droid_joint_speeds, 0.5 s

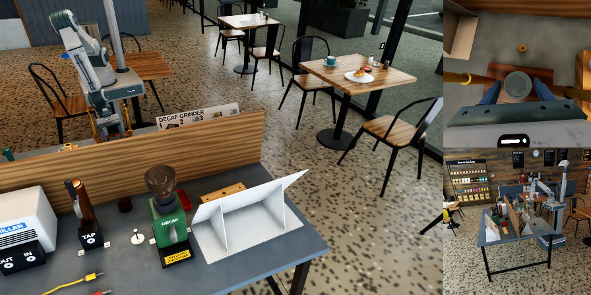R joints 28 44 19 126 10 -16 148, 554 -64 123, 48 4 -87, 8 -100 0, 70. Torso joints 607. Base. Camera 1895 -177 949, -71 39 -58, 48 87 -1

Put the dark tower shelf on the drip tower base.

[0.01, -0.12, 0.02, 0.04, 0.02, 0.07, 0.00, 0.36, 0.000, 0.000, 0.000, 0.000]
